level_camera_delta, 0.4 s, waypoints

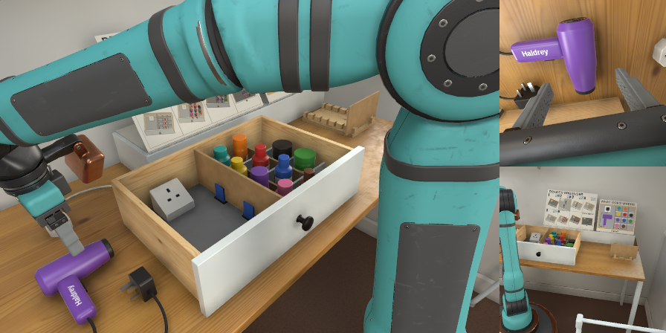R -345 396 420, 7 99 8, -75 0 66, 85. Base. Camera 500, -2 53 85, 100 4 0

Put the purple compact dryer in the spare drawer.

R505576503500509500494 B500500500
